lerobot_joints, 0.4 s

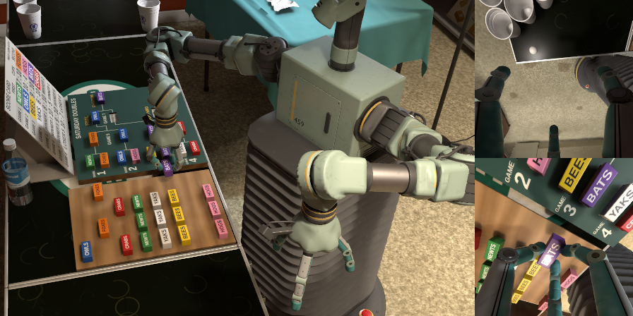R joints 65 70 -72 133 -135 110 51, 340 -313 773, -1 3 -100, -91 42 2, 25, tips 0 -24 147, 15 12 145, -16 12 145. L joints 131 50 -116 84 -108 123 -102, 496 364 1044, 0 0 -100, 0 -100 0, 142, tips 0 82 147, 71 -41 147, -71 -41 147. Torso joints 243. Base. Camera 1122 836 1928, -52 -57 -63, -76 65 5
{"right_j1.pos": 64.6, "right_j2.pos": 69.9, "right_j3.pos": -72.3, "right_j4.pos": 133.0, "right_j5.pos": -134.6, "right_j6.pos": 109.6, "right_j7.pos": 51.2, "right_grip.pos": 18, "right_thumb_x.pos": 0.0, "right_thumb_y.pos": -23.5, "right_thumb_z.pos": 147.0, "right_index_x.pos": 14.8, "right_index_y.pos": 11.7, "right_index_z.pos": 144.8, "right_middle_x.pos": -15.9, "right_middle_y.pos": 11.7, "right_middle_z.pos": 144.9, "left_j1.pos": 130.9, "left_j2.pos": 49.9, "left_j3.pos": -116.1, "left_j4.pos": 84.2, "left_j5.pos": -108.2, "left_j6.pos": 122.8, "left_j7.pos": -102.2, "left_grip.pos": 100, "left_thumb_x.pos": 0.0, "left_thumb_y.pos": 82.0, "left_thumb_z.pos": 146.6, "left_index_x.pos": 71.1, "left_index_y.pos": -41.0, "left_index_z.pos": 146.5, "left_middle_x.pos": -71.1, "left_middle_y.pos": -41.1, "left_middle_z.pos": 146.5, "t1.pos": 243.1, "forward.pos": 0.0, "left.pos": 0.0, "turn_left.pos": 0.0}

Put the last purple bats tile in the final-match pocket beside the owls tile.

{"right_j1.pos": 60.8, "right_j2.pos": 85.4, "right_j3.pos": -70.8, "right_j4.pos": 122.9, "right_j5.pos": -124.5, "right_j6.pos": 99.3, "right_j7.pos": 31.4, "right_grip.pos": 7, "right_thumb_x.pos": 0.0, "right_thumb_y.pos": -15.9, "right_thumb_z.pos": 144.4, "right_index_x.pos": 12.7, "right_index_y.pos": 7.0, "right_index_z.pos": 143.3, "right_middle_x.pos": -14.8, "right_middle_y.pos": 8.0, "right_middle_z.pos": 143.8, "left_j1.pos": 130.8, "left_j2.pos": 49.8, "left_j3.pos": -116.2, "left_j4.pos": 84.1, "left_j5.pos": -108.2, "left_j6.pos": 122.8, "left_j7.pos": -102.2, "left_grip.pos": 100, "left_thumb_x.pos": 0.0, "left_thumb_y.pos": 82.0, "left_thumb_z.pos": 146.6, "left_index_x.pos": 71.1, "left_index_y.pos": -41.0, "left_index_z.pos": 146.5, "left_middle_x.pos": -71.1, "left_middle_y.pos": -41.1, "left_middle_z.pos": 146.5, "t1.pos": 243.2, "forward.pos": 0.1, "left.pos": 0.1, "turn_left.pos": 0.0}
